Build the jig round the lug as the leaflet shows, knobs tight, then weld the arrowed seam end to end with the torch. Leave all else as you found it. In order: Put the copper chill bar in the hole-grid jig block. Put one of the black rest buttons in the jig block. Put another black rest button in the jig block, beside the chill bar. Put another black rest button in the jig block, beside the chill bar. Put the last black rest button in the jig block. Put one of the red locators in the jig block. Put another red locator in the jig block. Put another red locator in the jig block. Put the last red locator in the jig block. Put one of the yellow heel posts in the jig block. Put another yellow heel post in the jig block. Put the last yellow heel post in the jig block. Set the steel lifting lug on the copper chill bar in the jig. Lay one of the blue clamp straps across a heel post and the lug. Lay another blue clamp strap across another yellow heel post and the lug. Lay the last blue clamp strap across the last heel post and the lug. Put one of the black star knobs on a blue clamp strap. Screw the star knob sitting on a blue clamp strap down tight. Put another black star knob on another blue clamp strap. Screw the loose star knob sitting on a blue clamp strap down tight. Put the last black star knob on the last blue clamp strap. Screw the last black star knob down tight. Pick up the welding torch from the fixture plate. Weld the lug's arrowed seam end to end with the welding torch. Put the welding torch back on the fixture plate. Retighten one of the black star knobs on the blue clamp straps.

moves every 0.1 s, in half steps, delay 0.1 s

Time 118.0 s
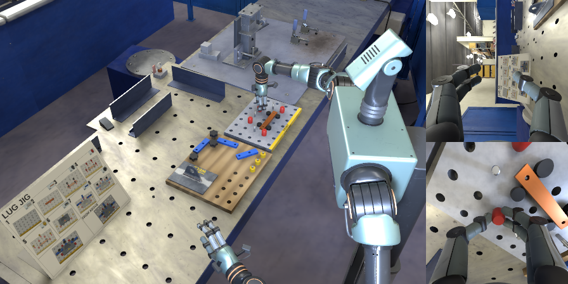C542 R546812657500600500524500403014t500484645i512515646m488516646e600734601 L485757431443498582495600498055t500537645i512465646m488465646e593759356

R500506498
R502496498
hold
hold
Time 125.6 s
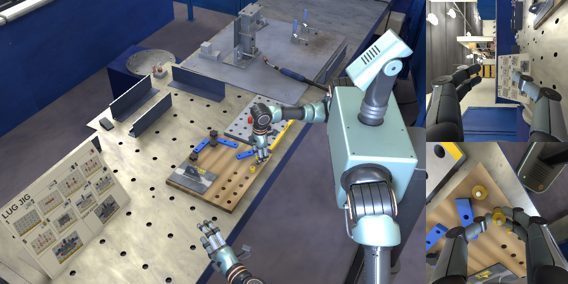C542 R537808565500600500541500409013t500485644i512515646m488516646e615759581 L485757431443498582495600499055t500537645i512465646m488465646e593759356

R496470528
R493470558
R488476589
R484484611
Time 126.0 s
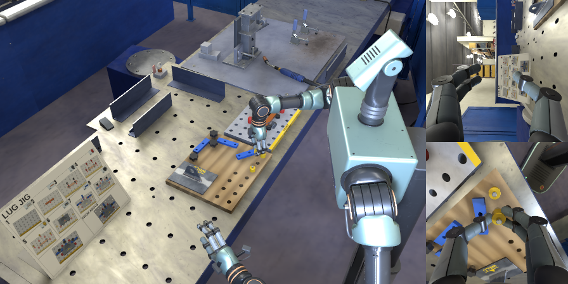C542 R536803576500600500541500409013t500485644i512515646m488516646e613744595 L485757431443498582495600499055t500537645i512465646m488465646e593759356

R480490618t500518492m500485494
R483502615
R485510605
R487520583
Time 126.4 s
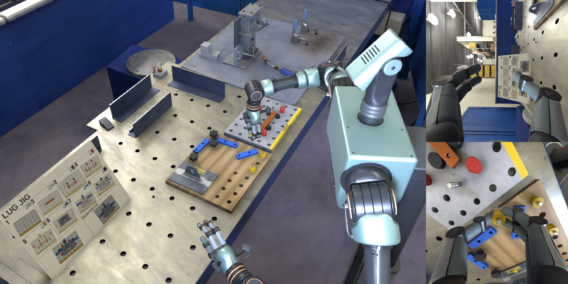C542 R532803601500600500540500409013t500485644i512515646m488516646e610730603 L485757431443498582495600499055t500537645i512465646m488465646e593759356

R494526550
R500522522
hold
R502500498
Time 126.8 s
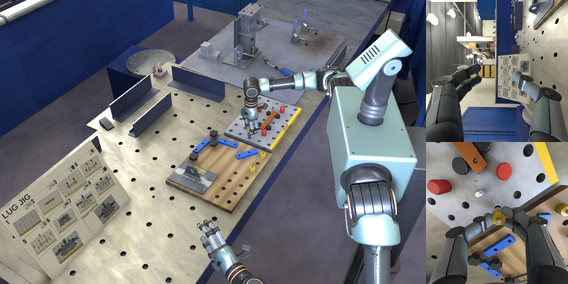C542 R531808608500600500540500409013t500485644i512515646m488515646e609736600 L485757431443498582495600498055t500537645i512465646m488465646e593759356

hold
hold
hold
hold
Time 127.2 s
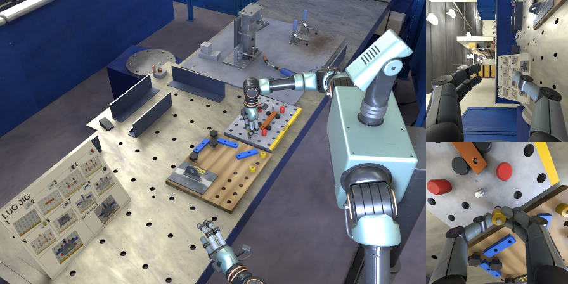C542 R531808608500600500541500409013t500485644i512515646m488515646e609736600 L485757431443498582495600498055t500537645i512465646m488465646e593759356

hold
hold
R502498498498500500500
R502498500494500499500
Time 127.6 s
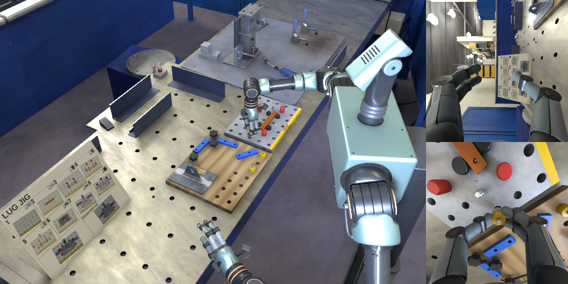C542 R531808608500600500541500409013t500485644i512515646m488515646e609736600 L485757431443498582495600499055t500537645i512465646m488465646e593759356

R502500500494500501500
R502504500
R504508499
R502508498
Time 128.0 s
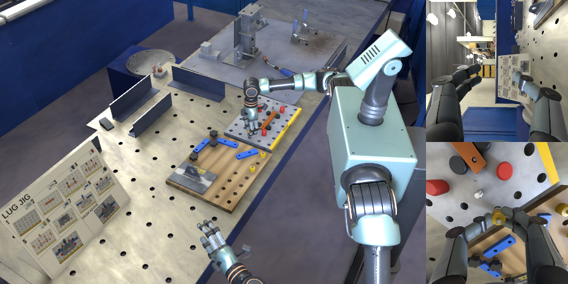C542 R531809608500600497540497409013t500485644i512515646m488515646e609737600 L485757431443498582495600498055t500537645i512465646m488465646e593759356

R502508498
R502508498
R502508500
R502508500
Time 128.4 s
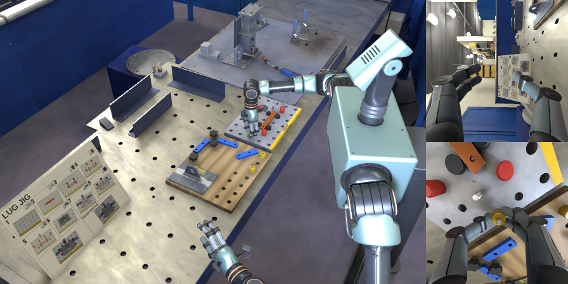C542 R531811608500600497541497409013t500485644i512515646m488516646e609739599 L485757431443498582495600498055t500537645i512465646m488465646e593759356

R502508498t500517493i500485494
R502508498
R502508500
R502508498
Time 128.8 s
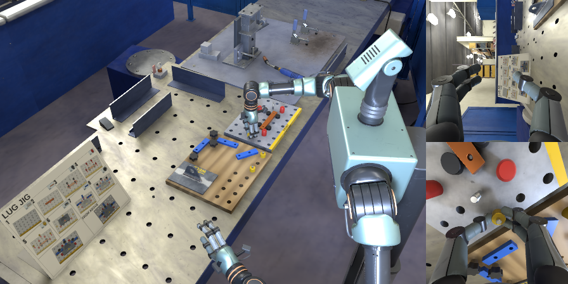C542 R531814608500600497541497409013t500485645i512515646m488515646e608741597 L485757431443498582495600498055t500537645i512465646m488465646e593759356

R502506498
Rt500516493i500486494m500486495
R502498500
Rm500487495
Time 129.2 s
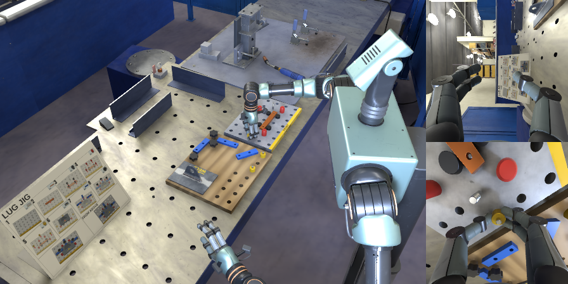C542 R531814608500600497541497409013t500485645i512515646m488515646e608742597 L485757431443498582495600499055t500537645i512465646m488465646e593759356

hold
Ri500486495
hold
hold
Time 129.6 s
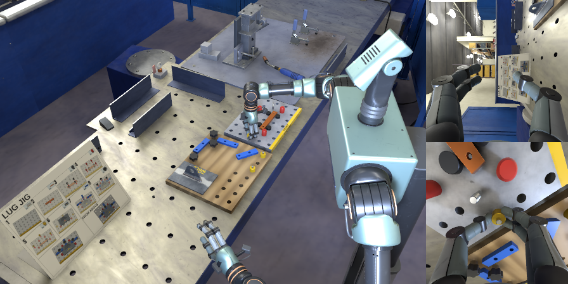C542 R531814608500600497541497409014t500485645i512515646m488516646e608742597 L485757431443498582495600499055t500537645i512465646m488465646e593759356

Rt500515494i500487495
Rt500507497i500494498m500494498
Rt500499500i500500501m500501500
R502498498t500498500i500502500m500502500
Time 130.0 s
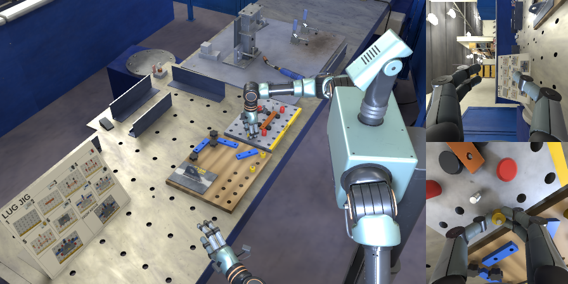C542 R531814608500600497541497409015t500484645i512516646m488516646e608742597 L485757431443498582495600499055t500537645i512465646m488465646e593759356

Rt500497500i500503500m500503500
Rt500497500i500504500m500503500
Rt500495500i500506500m500505500
Rt500495500
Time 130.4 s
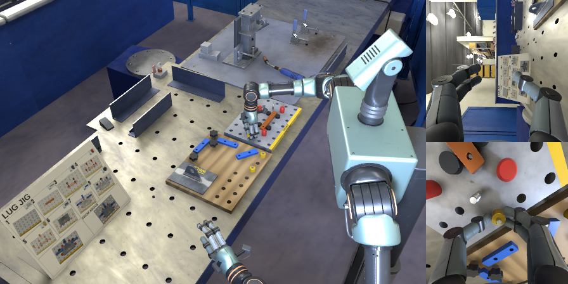C542 R531814608500600497540497409022t500480645i512520647m488520646e608741597 L485757431443498582495600499055t500537645i512465646m488465646e593759356

Rt500495501
Rt500496501
Rt500497501
R502498500t500497501
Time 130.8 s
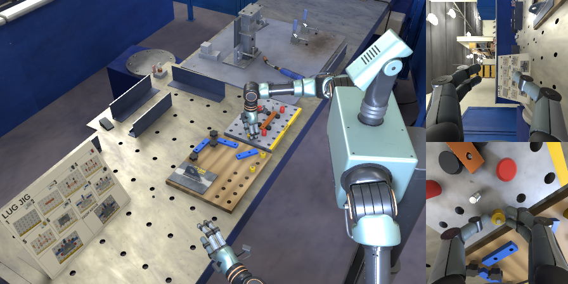C542 R531814608500600497541497409030t500476645i512523646m488523646e608741597 L485757431443498582495600499055t500537645i512465646m488465646e593759356

hold
R502486500
R502468498
R502462498t500501500
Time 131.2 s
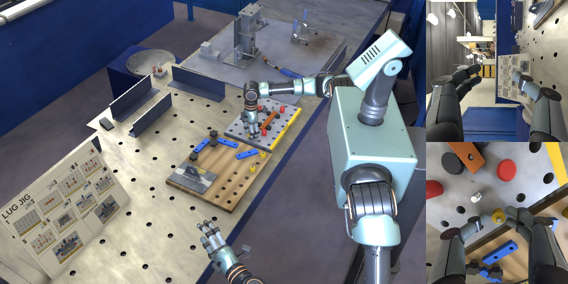C542 R531811608500600497541497409032t500474646i512523646m488523646e609739599 L485757431443498582495600498055t500537645i512465646m488465646e593759356

R502468498
R502476488500502500500
R503478474500504500500
R504480448500508500500
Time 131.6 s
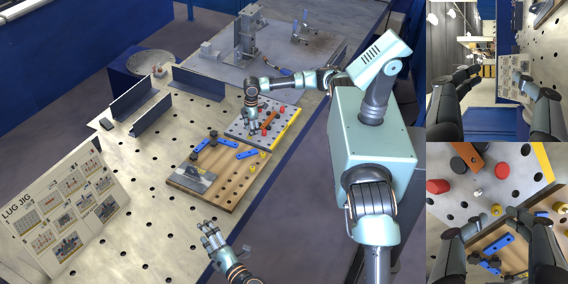C542 R531806606500600497539497408031t500475646i512523646m488523646e609733601 L485757431443498582495600499055t500537645i512465646m488465646e593759356

R505482415500512498500
R504486391502514498500
R503492384502516500500
R503496382502516500500
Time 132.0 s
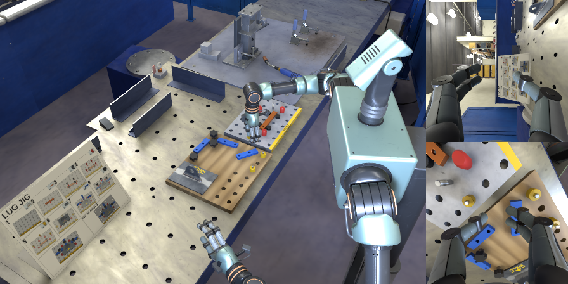C542 R531804586500600499530499405031t500475646i512523646m488523646e610742597 L485757431443498582495600499055t500537645i512465646m488465646e593759356

R503500382500516500500
R502502386500516500500
R503506393502516498500
R505512413502512498500
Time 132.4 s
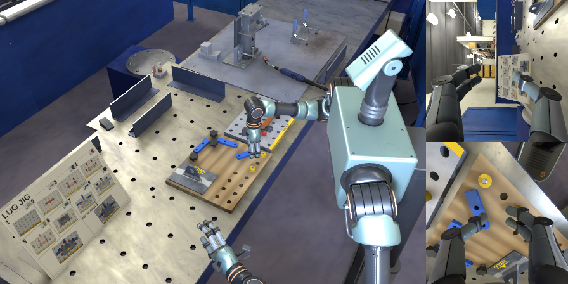C542 R531804563500600500519500402031t500475646i512523646m488523646e607766574 L485757431443498582495600498055t500537645i512465646m488465646e593759356

R504518442500508500500
R504518472500504500500
hold
hold
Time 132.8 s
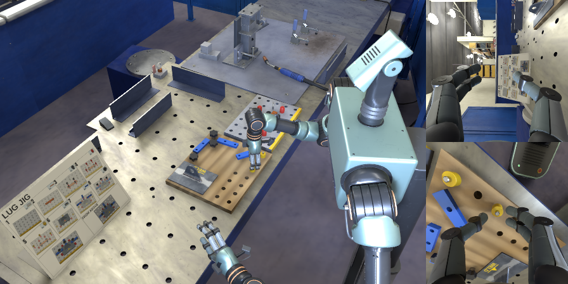C542 R531807554500600500515500401031t500475646i512523646m488523646e606773561 L485757431443498582495600499055t500537645i512465646m488465646e593759356

hold
hold
hold
R502506498
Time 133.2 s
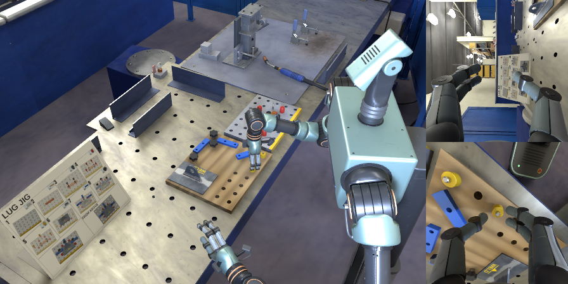C542 R531807554500600500515500401031t500475646i512523646m488523646e606773561 L485757431443498582495600499055t500537645i512465646m488465646e593759356

R502514500
R502518500
R502518500
R502520500
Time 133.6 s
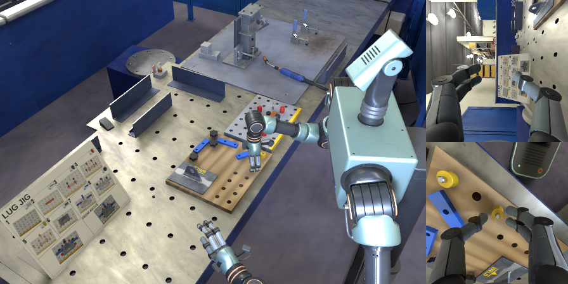C542 R531811554500600500515500401031t500475646i512523646m488523646e607774559 L485757431443498582495600499055t500537645i512465646m488465646e593759356

R502518500
R502510500
hold
hold
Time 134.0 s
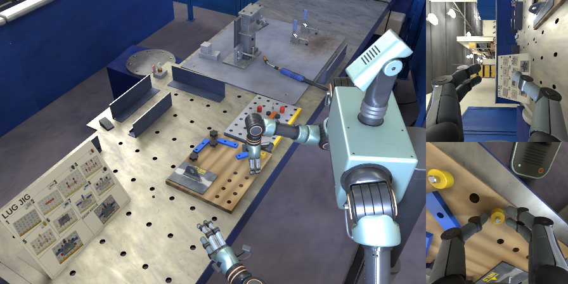C542 R531814554500600500515500401031t500475646i512523646m488523646e608774558 L485757431443498582495600499055t500537645i512465646m488465646e593759356

hold
Rt500506499i500495500m500496500
hold
Rt500506499m500496500
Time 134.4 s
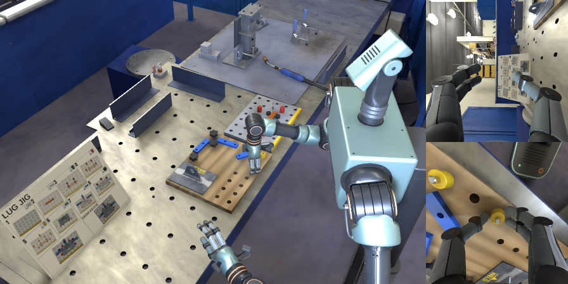C542 R531814554500600500515500401024t500479645i512520646m488521646e608774558 L485757431443498582495600499055t500537645i512465646m488465646e593759356

Rt500505500i500495500m500496500
Rt500504500i500495500m500496500
Rm500496500
Rt500504498i500497499m500497499
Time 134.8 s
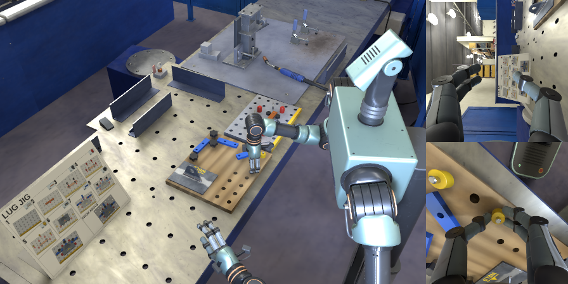C542 R531814554500600500515500401017t500482646i512516647m488517647e608774558 L485757431443498582495600499055t500537645i512465646m488465646e593759356

Rt500513494i500490496m500491496
Rt500521490i500484493m500485494
Rt500519491m500486494
R502488498t500516493i500487495m500488496
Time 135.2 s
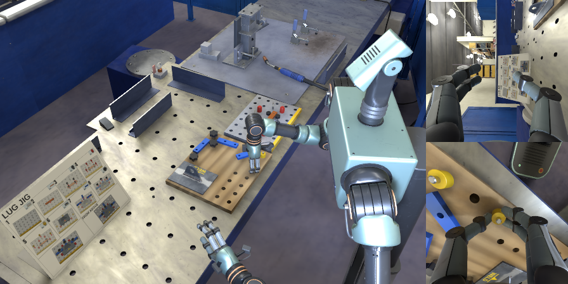C542 R531814555500600500515500401014t500485644i512515646m488516646e608774558 L485757431443498582495600499055t500537645i512465646m488465646e593759356

R502468498t500513495i500489496m500490497
R502446509
R501436527
R500442553t500513495
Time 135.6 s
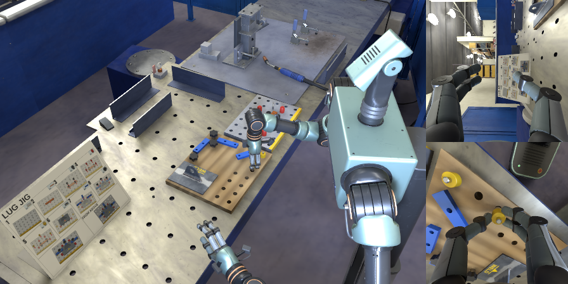C542 R531805556500600500515500401014t500484645i512515646m488516646e606771566 L485757431443498582495600499055t500537645i512465646m488465646e593759356

R498454581t500514494i500488496m500489496
R498468600t500516493i500487495m500487495
R499482616t500517492i500485494m500486494
R500492624i500486494
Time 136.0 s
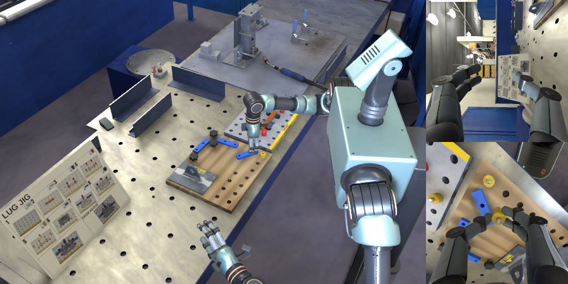C542 R530798576501600500515500401014t500485645i512515646m488516646e608749592 L485757431443498582495600499055t500537645i512465646m488465646e593759356

R497496626m500487495
R498496624t500516493
R497496626
R497496628
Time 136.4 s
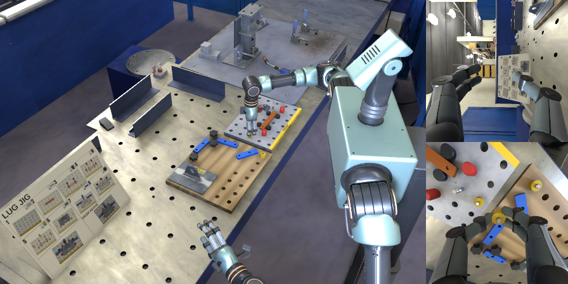C542 R530798603501600499515499401014t500485645i512515646m488516646e608727604 L485757431443498582495600499055t500537645i512465646m488465646e593759356

R497496626
R498498630
R498500624502500500500
R498504620
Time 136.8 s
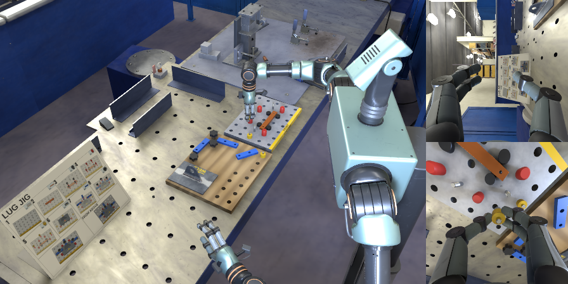C542 R529798630500600499515499401014t500485645i512515646m488516646e604730603 L485757431443498582495600498055t500537645i512465646m488465646e593759356

R498516610
R498528593
R499536567
R498542538
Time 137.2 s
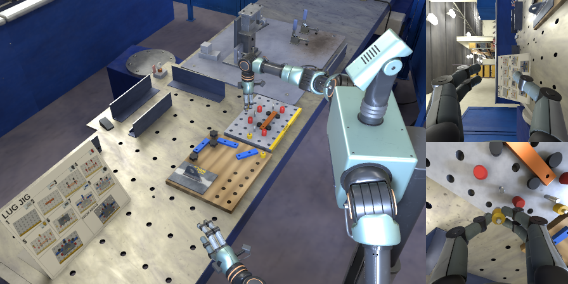C542 R529803651500600499515499401014t500485645i512515646m488516646e589737599 L485757431443498582495600498055t500537645i512465646m488465646e593759356

R501532516
R502512502
hold
hold
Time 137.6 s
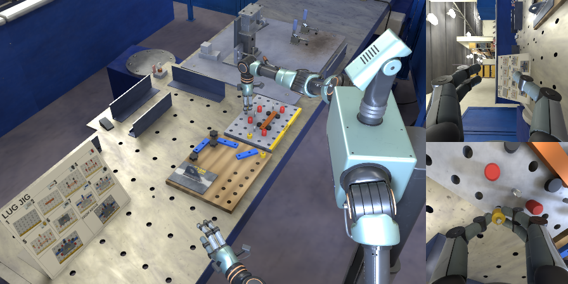C542 R529807653500600500515500401014t500485645i512515646m488516646e585738597 L485757431443498582495600498055t500537645i512465646m488465646e593759356

R501498496
hold
hold
R501496496
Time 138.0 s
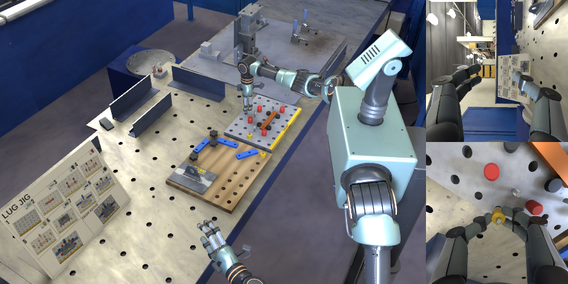C542 R529808653500600500515500401014t500485645i512515646m488516646e585738597 L485757431443498582495600498055t500537645i512465646m488465646e593759356

R501496494
hold
hold
hold
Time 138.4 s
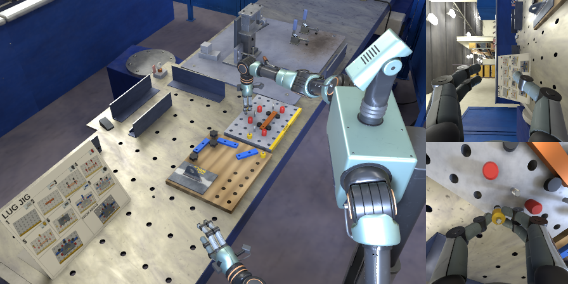C542 R529808653500600500515500401014t500485645i512515646m488516646e585738597 L485757431443498582495600499055t500537645i512465646m488465646e593759356

hold
hold
hold
hold
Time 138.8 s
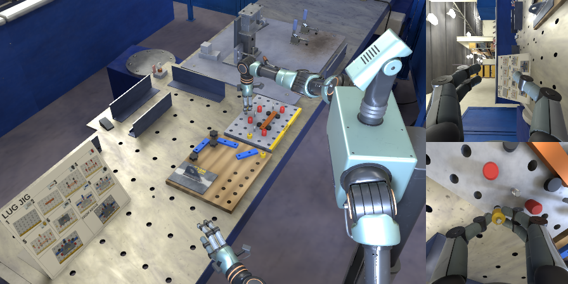C542 R529808653500600500515500401014t500485645i512515646m488516646e585738597 L485757431443498582495600498055t500537645i512465646m488465646e593759356

hold
R504496499
hold
hold
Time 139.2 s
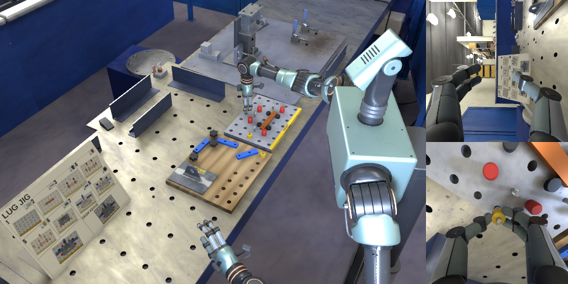C542 R529808653500600500515500401014t500485645i512515646m488516646e585738597 L485757431443498582495600498055t500537645i512465646m488465646e593759356

hold
R502496498498500500500
R504498501496500501500
R502500500
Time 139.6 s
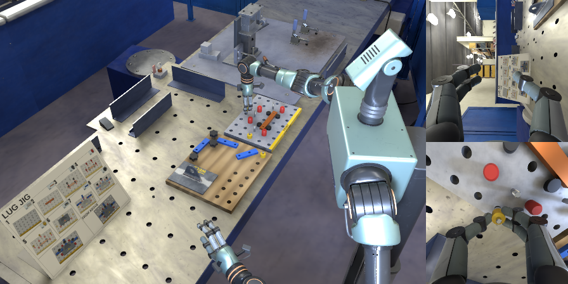C542 R529808653500600498515498401014t500485645i512515646m488516646e584738597 L485757431443498582495600498055t500537645i512465646m488465646e593759356

R502504498
R502506498
R504506499
R502506498
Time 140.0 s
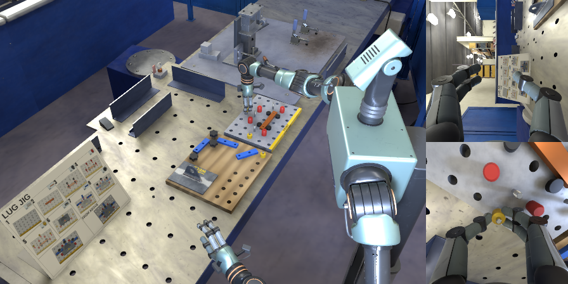C542 R529809653500600498515498401014t500485645i512515646m488516646e583738596 L485757431443498582495600498055t500537645i512465646m488465646e593759356

R502508498
R502508498
R502508498
R502508498
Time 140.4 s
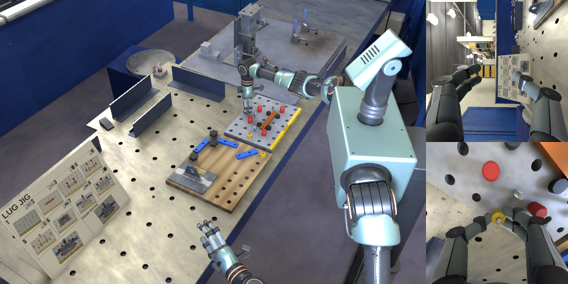C542 R529812653499600498515498401014t500485645i512515646m488516646e582738596 L485757431443498582495600498055t500537645i512465646m488465646e593759356

R502508498
R504508499
R504508499
hold
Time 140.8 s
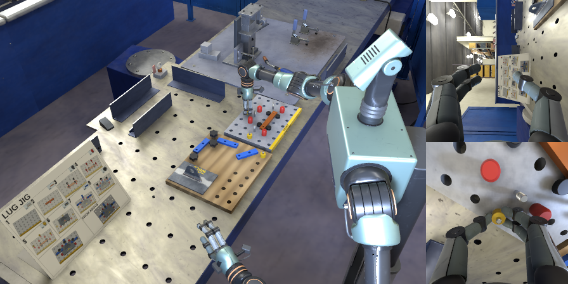C542 R529814653499600498515498401014t500485644i512515646m488516646e580739595 L485757431443498582495600499055t500537645i512465646m488465646e593759356

R504502499
hold
hold
R502498500
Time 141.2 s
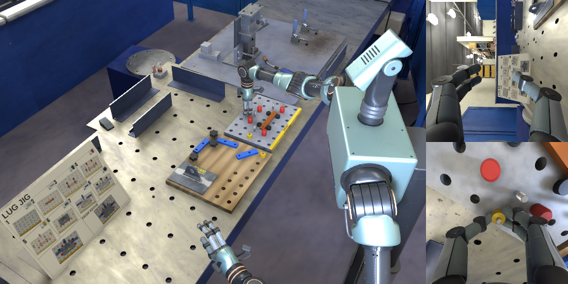C542 R529814653499600498515498401014t500485645i512515646m488516646e580739595 L485757431443498582495600499055t500537645i512465646m488465646e593759356

hold
hold
hold
R502498498
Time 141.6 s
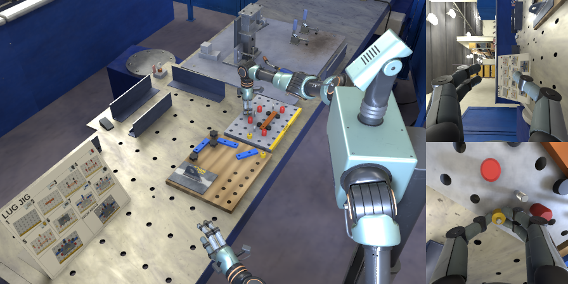C542 R529814653500600498515498401014t500485644i512515646m488516646e580739595 L485757431443498582495600499055t500537645i512465646m488465646e593759356

hold
hold
hold
hold
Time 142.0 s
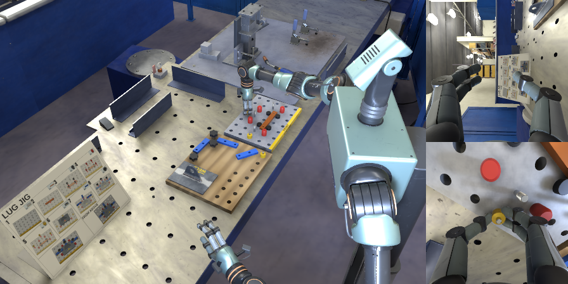C542 R529814653500600498515498401014t500485645i512515646m488516646e580739595 L485757431443498582495600499055t500537645i512465646m488465646e593759356

Rt500508497i500493498m500494498
R504500499t500499500i500501500m500501500
Rt500498500i500502500m500502500
R504502499t500497500i500503500m500503500
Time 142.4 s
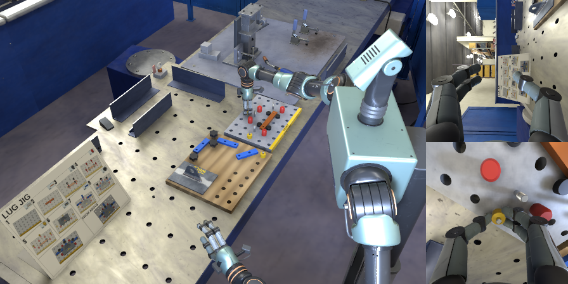C542 R529814653499600498515498401017t500483645i512517646m488517646e580739595 L485757431443498582495600499055t500537645i512465646m488465646e593759356

Rt500497500i500504500m500503500
Rt500495500i500505500m500504500
Rt500494501m500504500
Rt500493501
